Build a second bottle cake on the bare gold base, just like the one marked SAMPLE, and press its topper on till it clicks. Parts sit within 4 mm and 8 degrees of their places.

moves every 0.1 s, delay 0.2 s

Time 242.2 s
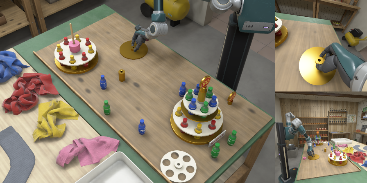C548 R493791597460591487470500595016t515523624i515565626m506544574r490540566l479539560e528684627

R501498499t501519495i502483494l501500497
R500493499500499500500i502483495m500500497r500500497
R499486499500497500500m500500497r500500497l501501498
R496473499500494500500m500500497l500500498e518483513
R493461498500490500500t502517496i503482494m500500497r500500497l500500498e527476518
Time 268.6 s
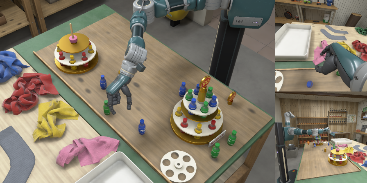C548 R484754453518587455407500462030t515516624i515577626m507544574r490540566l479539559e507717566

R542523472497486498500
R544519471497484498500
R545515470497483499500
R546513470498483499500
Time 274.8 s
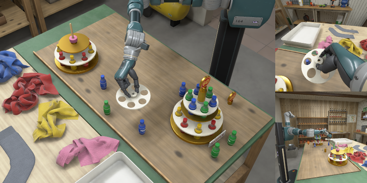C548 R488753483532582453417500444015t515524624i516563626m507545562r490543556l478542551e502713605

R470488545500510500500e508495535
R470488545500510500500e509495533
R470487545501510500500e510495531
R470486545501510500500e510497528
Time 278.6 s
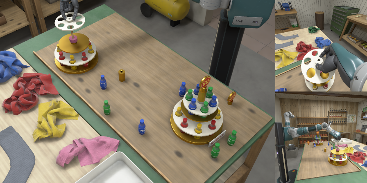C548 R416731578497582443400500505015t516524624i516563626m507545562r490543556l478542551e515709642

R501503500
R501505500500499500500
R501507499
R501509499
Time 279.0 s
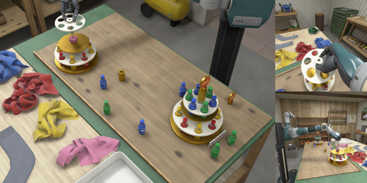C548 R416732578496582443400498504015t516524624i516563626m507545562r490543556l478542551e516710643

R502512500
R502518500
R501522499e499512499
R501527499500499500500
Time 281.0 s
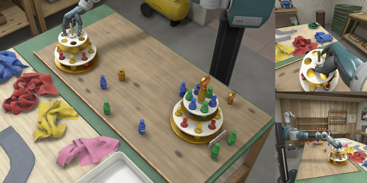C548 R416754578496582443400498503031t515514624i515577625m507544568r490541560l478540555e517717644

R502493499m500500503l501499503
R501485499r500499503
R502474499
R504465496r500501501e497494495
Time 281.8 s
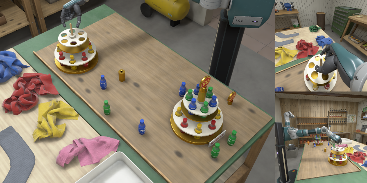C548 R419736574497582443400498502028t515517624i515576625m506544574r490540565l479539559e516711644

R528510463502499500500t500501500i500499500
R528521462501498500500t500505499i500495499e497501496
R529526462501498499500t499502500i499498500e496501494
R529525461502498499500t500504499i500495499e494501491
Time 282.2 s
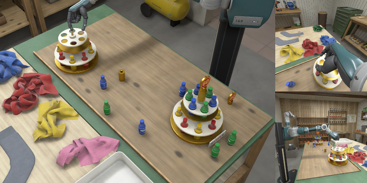C548 R429737562498583445400498501022t516521624i516572625m506544574r490540566l479539559e516708644

R530524461t500499500i500501500e492500488
R530523461502498500500t500503500i500497500e491501486
R530525462503498500500t501508499i501492499m500500498r500500498l500501498e489501482
R529526463t500499500i500501500m500499500r500500499l500500499e489502481
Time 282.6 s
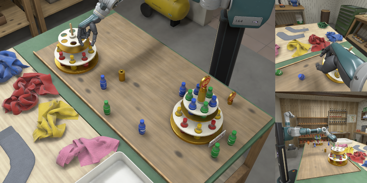C548 R442749544500585447400499498018t515524624i515570625m506544574r490540566l479539559e514708640

R527529466502499499500m500500501r500500501l500500501e489503480
R523529471t499495501i499505501e489505479
R517528479501499500500e492506485
R511524487500499500500e494502487
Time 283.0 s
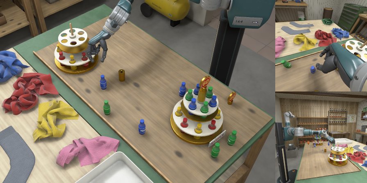C548 R453761530501586450400500497018t515524624i516570625m506544574r490540566l479539559e510709632

R506518495e496501491
R502511499
R501503500
hold
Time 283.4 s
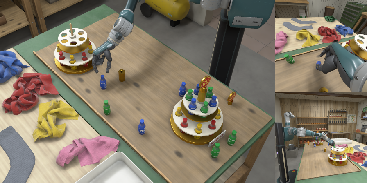C548 R456769526502586450400500496019t515523624i515570626m506544574r490540566l479539560e508710628

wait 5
R501500501
R500500501
hold
R501499501
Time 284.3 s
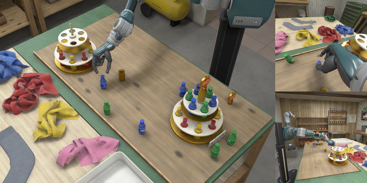C548 R456769526502586450400500496019t515523624i515570626m506544574r490540566l479539560e508710628

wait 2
R501501500
R501504500
R501508500
R502511500t500502500i500498500
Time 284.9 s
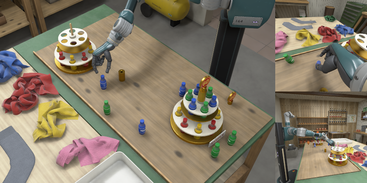C548 R456769527502586450400500496019t515523624i515570626m506544574r490540566l479539560e508710629

R502512500t500506500i500495500
R501511501i500495500
R501508500t500505500i500494500
R501506500t500504500i500494500
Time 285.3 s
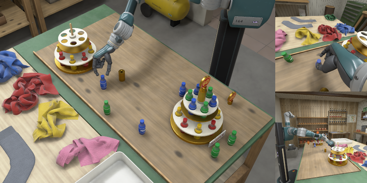C548 R456774527502586450400500496014t515527625i515567626m506544574r490540566l479539560e508710627

R501503500t500504500i500494500
Rt500505500i501494500
Rt500502499i500497499
Rt500506498i501494498m500500498r500500498l500500499
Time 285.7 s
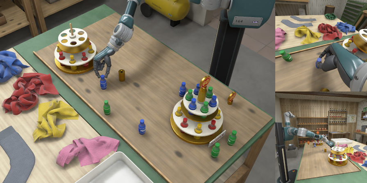C548 R456776527502586450400500496007t515531625i515562626m506544574r490540566l479539560e507710627

Rt500507498i501493498m500500497r500500497l501500497
Rt500508498i501493498m500500497
Rm500500497r500500497l501500497
R501496502m500500497r500500497
R501490503m500500497l500500498
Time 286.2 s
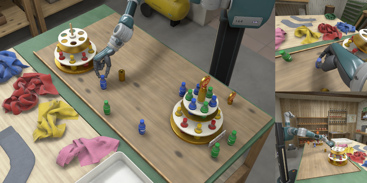C548 R456776527502586450400500496006t515532624i516560626m506544571r490540563l479539557e507710627

R497481510t501507498m500500497r500501498l500501498
R493473519500501500500e507496515
R487467529500503500500m500500497r499501498e511495522
R484465536500504500500l500501499e513494524
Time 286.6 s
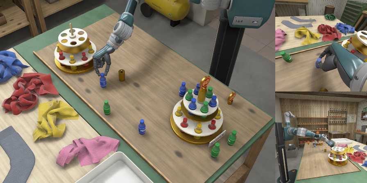C548 R455771529502587450400500496006t515532624i516560626m506544568r491540560l479540554e509709631

R482466540500505500500e514494524
R482466540500505500500
R483464538500506500500
R484460535500506500500
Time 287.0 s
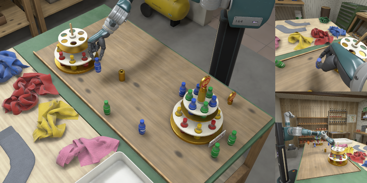C548 R447757544499586450400500502006t515532624i516560626m506544565r490541559l479541553e515706641

R485458533500506500500e509494511
R486457532500506500500e507495508
R485461534500506500500e506497507
R482468539501506500500e506497507
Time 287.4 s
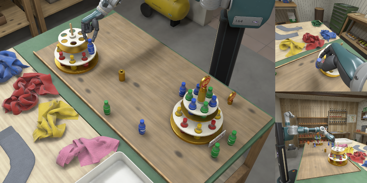C548 R440741559495586450401500511006t515532624i516560626m506544565r490541559l478541553e519703647

R480478543500505500500e506498507
R479488544500505500500e506501507
R483501537500504500500e503507505
R488513526e501508503
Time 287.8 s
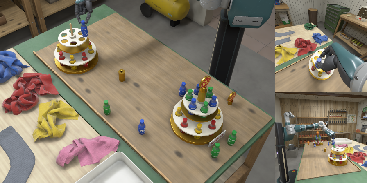C548 R431729576491587451402500519006t515532624i516560626m506544565r490541559l478541553e522702650

R494517514500501501500e500507502
R499514506501501501500
R502508500
hold
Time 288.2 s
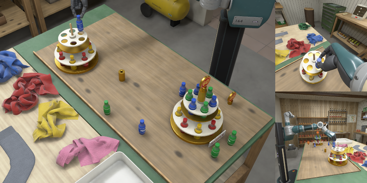C548 R426734586489586451402500522006t515532624i516560626m506544565r490541559l478541553e524704653

hold
hold
hold
R501499499
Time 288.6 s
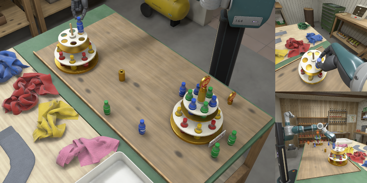C548 R426736586489587452402500522006t515532624i516560626m506544565r490541559l478541553e524704653

hold
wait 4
R501499498
hold
hold
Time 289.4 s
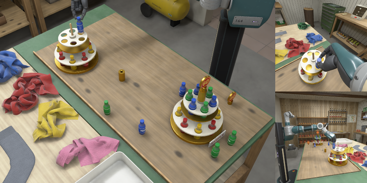C548 R426736586489587452402500522006t515532624i516560626m506544565r490541559l478541553e524704652

hold
R502500499
R502500498
R501500498
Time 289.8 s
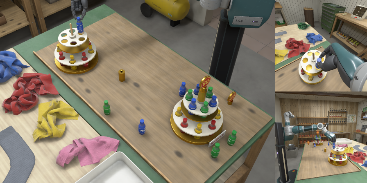C548 R426735586489587452402500522006t515532624i516560626m506544565r490541559l478541553e524704652

R501501498
R501503499
R501504499
R501504499
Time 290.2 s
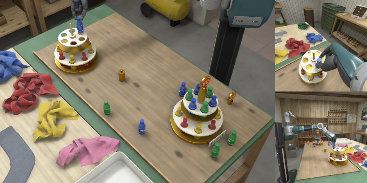C548 R426736585489587452402500522006t515532624i516560626m506544565r490541559l478541553e524704652

R501504499
R502505499
R502505499
R501504499
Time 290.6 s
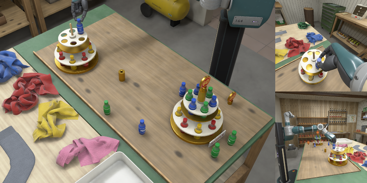C548 R426738585489587452402500522006t515532624i516560626m506544565r490541559l478541553e524704652

R501504499
R502505499
R502505500
R502504500
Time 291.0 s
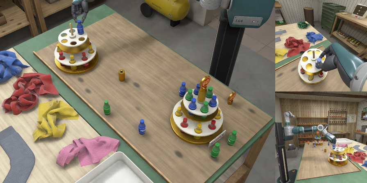C548 R426740585489587452402500522006t515532624i516560626m506544565r490541559l478541553e524705653

R501504499499500501500
R501505499
R501505499
R502505500
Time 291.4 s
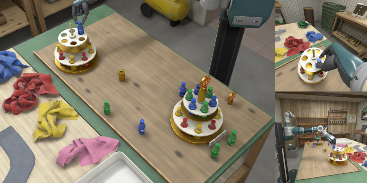C548 R426742585488587451402499522006t515532624i516560626m506544565r490541559l478541553e524705653

R502504499
R501504499
R501504499
R501505500t501504499i501495499r500501500
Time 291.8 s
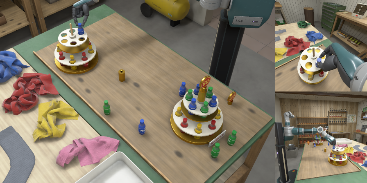C548 R426745585488586451402499522006t515532624i516560626m506544565r490541559l478541553e524706653

Rt500501500i500499500r500501500
R501501499t500499500i500501500r500499500
Rt500499500i500501500r500499500e498504498
Rt500498500i500502500
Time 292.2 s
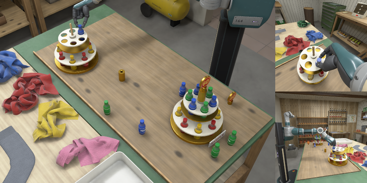C548 R426747585488586451402499522007t515531625i516561626m506544565r490542559l479541553e524706653

Rt500498500i499503500
Rt500494500i499508500m500500502r500500502l500500502
Rt500494500m500498504r500500504l500499504
Rt500496500m500498504r500500504
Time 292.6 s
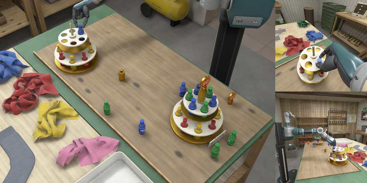C548 R426747585488586451402499522011t515528625i515564626m506544565r490541559l478541553e524707653

Ri500502499m500499504r500500504l501498503
Rr500500502l501499503
Rm500500502r500500502l500500502
R502495500m500500502r500500502l500500501
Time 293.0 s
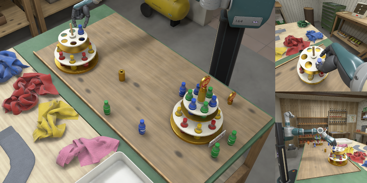C548 R426747585488586451402499522018t515523625i515570625m507542571r490540564l479539558e524707653

R503490500
R505480497m500501502
R508472491
R513474479e495494494
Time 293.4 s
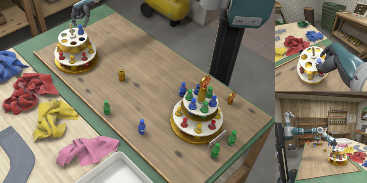C548 R427744586488586451402499522018t515523625i515570625m507542573r490540566l479539559e525706654

R517483465e490497489
R518496454
R519507449
R518514448
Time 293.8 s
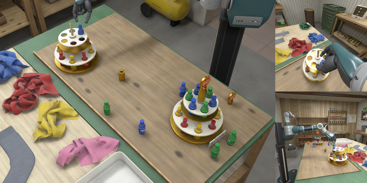C548 R432735576488586451403499522019t515523625i515571625m507543574r490540566l479539559e522703650

R518518449501500499500e481503475
R517520449504499499500e478506469
R515520448508498498500e476506462
R515519448510497498500e475507455
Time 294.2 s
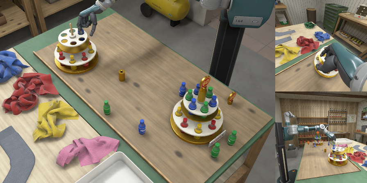C548 R440741554489587452402500522019t515523625i515571625m507543574r490540566l479539559e515703640

R516518448512497497500
R517515447513497497500
R517513446513497498500
R518511446512497498500
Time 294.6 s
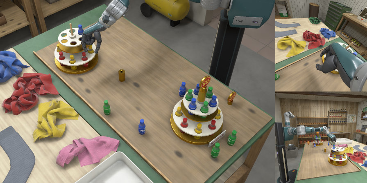C548 R446750533494594466402500518019t515523625i515571625m507543574r490540566l479539559e505707620

R518509447510497498500
R519509448507498499500
R519510449504499500500
R518513452
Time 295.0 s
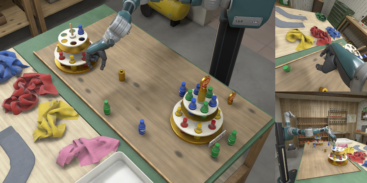C548 R453754511498598481401500514019t515523625i515571625m507543574r490540566l479539559e502716595

R517516455
R514520464
R511522474
R506519487
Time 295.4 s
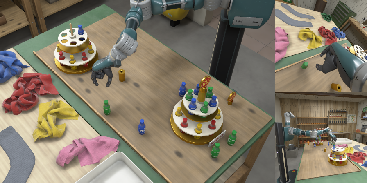C548 R460760493498599484401500513019t515523625i515571625m507543574r490540566l479539559e503721580

R503513495
R501507500
hold
hold
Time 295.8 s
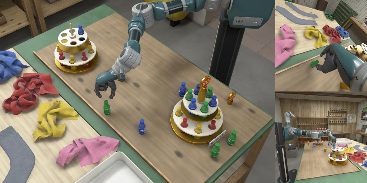C548 R463768486498599483401500513019t515523625i515571625m507543574r490540566l479539559e505724573

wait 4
R501498502
hold
hold
hold
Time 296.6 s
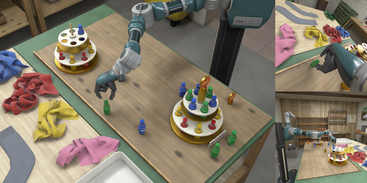C548 R463769486497599483401500513019t515523625i515571625m507543574r490540566l479539559e505724573

R501502502
R501505502
R501509502
R501511501t500504500i500498500
R502512501t500506500i500496500
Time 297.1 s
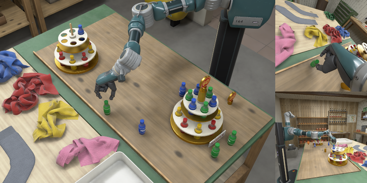C548 R462770486498599483401500513019t515523625i515571625m507543574r490540566l479539559e505725573

R502510501i500496500
R501507501t500505500i500496500
R501504501t500505500i500496500
Ri500496500
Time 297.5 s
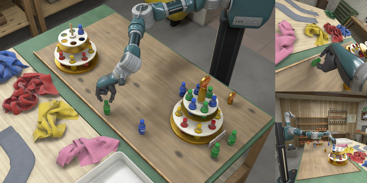C548 R463775486497599483401500513011t515529625i515567625m507543574r490540566l479539559e505726574

Rt500505500i500496500
R501499501t500505500i501495500
Rt500501499i500499499
Rt501505498i501495498m500500499r500500499l500500499
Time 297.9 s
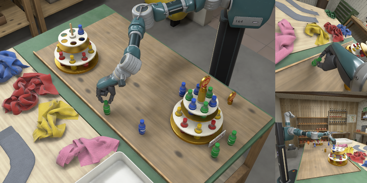C548 R463776486497599483401500513005t515533625i515563626m507543574r490540566l479539559e506726573

Rt501507497i501494498m500500497r500500497l501500497
R501498501
R501493502m500500497r500500497l501501497
R500487505t500505499m500500497r500500497
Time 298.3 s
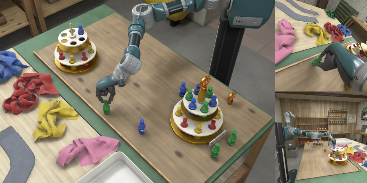C548 R462776486498599483401500513004t515534624i516563625m507543572r490540564l479539557e506726573

R496479513m500500497r500500497l500500498
R492472523m500500497r500500497l500501498
R487468533
R484468539500499500500m500501498r500501498l500501499
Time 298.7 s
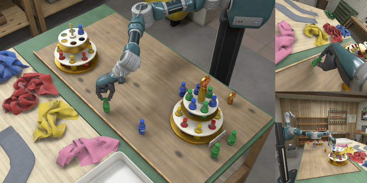C548 R461770489497599483401500513004t515534624i516562625m507544568r490540561l479540555e504723578

R482469543500498500500
R482471544
R481473545500498499500
R481474545
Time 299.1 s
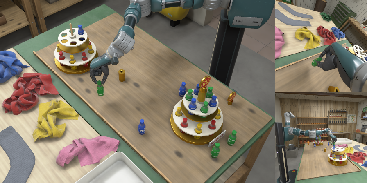C548 R455759503497599483401499512005t515534624i516562625m507544566r490541559l479541553e502718590

R481473545500498500500
R482473545500498500500e505488534
R482472545499497500500e506491532
R482471544e506494527
